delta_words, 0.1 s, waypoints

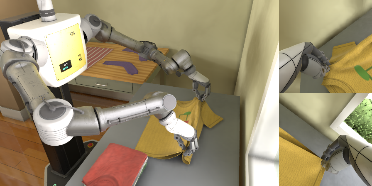R 142 630 595, 2 100 -1, 92 -2 -38, 0, tips 18 47 131, 24 63 135, 7 62 135, -11 58 131. L 284 630 942, 1 100 -1, -92 1 38, 0, tips 19 -52 131, 26 -63 136, 7 -59 134, -11 -56 131. Base. Camera 700, -3 53 85, 100 5 0

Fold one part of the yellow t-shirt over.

R right 6 up 31 near 1 tipaway 0t502521490i498483493m500492497r500501500 L right 7 up 30 near 1 tipleft 1t502478489i496519492m499507497r500501500
